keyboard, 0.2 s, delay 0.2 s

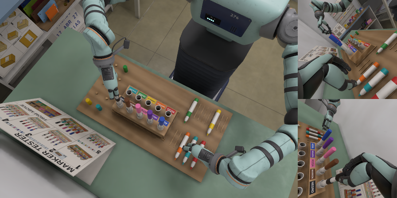R -130 687 280, -3 100 -3, 16 -2 -99, 13, tips 13 26 105, 18 51 105, 3 52 106. L 149 809 83, -15 98 9, 85 17 -49, 27, tips 12 -19 105, 17 -59 105, 3 -59 105. Base. Camera 922, -2 94 34, 100 2 0

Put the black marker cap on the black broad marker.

R> f14 s1 x13 L> x1
